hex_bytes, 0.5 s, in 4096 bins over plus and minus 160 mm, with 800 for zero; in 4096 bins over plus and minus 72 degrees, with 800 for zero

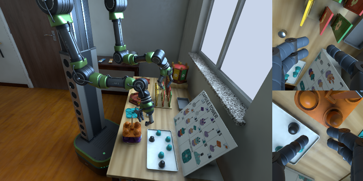R 65 602 620, -7 100 5, -65 -8 76, 31, tips 0 -24 146, 12 24 147, -12 24 147. L 229 519 909, 3 99 -12, 96 1 26, 30, tips 0 24 146, 12 -23 146, -12 -23 147. Base. Camera 722, 1 53 85, 100 -3 0

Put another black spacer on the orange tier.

523A2BA5385F8BB8E0C0080080080080080080080080080080A8027FD800800800C28800800800800800800800800800800800800
